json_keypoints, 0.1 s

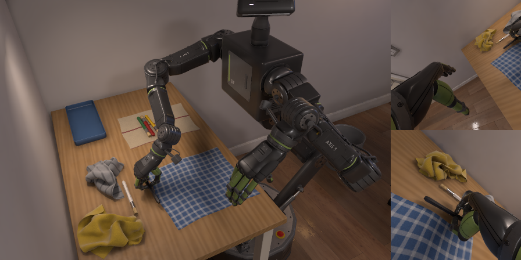R 521 94 800, 1 0 -100, 100 4 1, 2, tips 18 34 106, 19 57 108, 6 45 62, -10 42 56, -22 42 51. L 338 457 1065, 0 0 -100, -100 0 0, 96, tips 15 12 123, 21 -106 124, 4 -106 125, -13 -107 122, -28 -104 102. Base. Camera 677 915 1672, -31 -73 -60, -91 42 -4
{"right": {"points": [520.0, 94.2, 919.7, 509.7, 93.9, 799.6, 531.8, 94.7, 799.8], "thumb": [18.1, 34.1, 106.0], "index": [19.1, 56.9, 108.2], "middle": [6.3, 45.3, 62.4], "ring": [-10.3, 42.1, 55.9], "little": [-21.9, 41.8, 50.5]}, "left": {"points": [337.8, 457.0, 1184.6, 279.6, 456.8, 1064.6, 395.6, 456.7, 1064.5], "thumb": [15.1, 12.0, 123.1], "index": [21.1, -105.6, 124.2], "middle": [4.0, -106.2, 125.3], "ring": [-12.6, -106.9, 121.5], "little": [-28.1, -104.4, 102.2]}, "base": [0.0, 0.0, 0.000]}

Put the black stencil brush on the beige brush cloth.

{"right": {"points": [510.7, 74.4, 936.5, 501.4, 73.9, 816.4, 521.4, 74.8, 816.5], "thumb": [18.2, 36.4, 104.0], "index": [19.8, 51.8, 105.8], "middle": [6.3, 44.5, 62.9], "ring": [-10.6, 42.3, 55.7], "little": [-21.5, 41.8, 50.4]}, "left": {"points": [337.8, 457.0, 1184.5, 279.6, 456.9, 1064.6, 395.6, 456.8, 1064.4]}}
